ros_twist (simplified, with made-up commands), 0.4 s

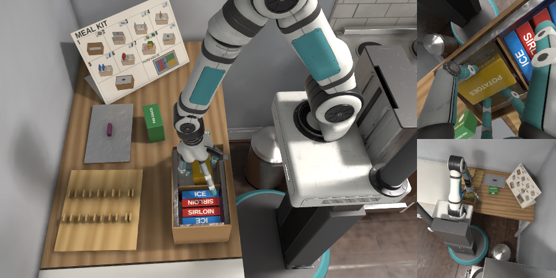R 383 -6 152, -14 -1 -99, 99 2 -14, 59, tips 0 -38 147, 110 -35 131, 21 31 146, -21 31 146, -106 -35 135. Base. Camera 421 544 1112, -6 -56 -83, -100 6 3

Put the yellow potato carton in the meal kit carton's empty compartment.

twist: {linear: {x: -0.006, y: 0.001, z: -0.079}, angular: {x: 0.01, y: 0.17, z: 0.00}}
gripper: {position: 0.044}
thumb: {thumb_x: 0.000, thumb_y: 0.000, thumb_z: 0.000}
index: {index_x: 0.000, index_y: 0.000, index_z: 0.000}
middle: {middle_x: 0.000, middle_y: 0.000, middle_z: 0.000}
ring: {ring_x: 0.000, ring_y: 0.000, ring_z: 0.000}
little: {little_x: 0.000, little_y: 0.000, little_z: 0.000}
cmd_vel: {linear: {x: 0.000, y: 0.000}, angular: {z: 0.000}}
